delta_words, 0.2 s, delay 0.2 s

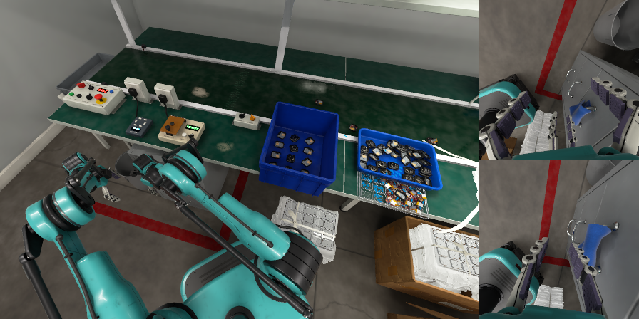R -426 985 466, -10 99 3, 30 0 95, 45. L -595 928 436, 13 99 4, -31 0 95, 116. Camera 1524, 0 84 55, 100 0 0

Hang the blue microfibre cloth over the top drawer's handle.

R left 4 up 12 near 12 tipaway 0 open 10 L right 0
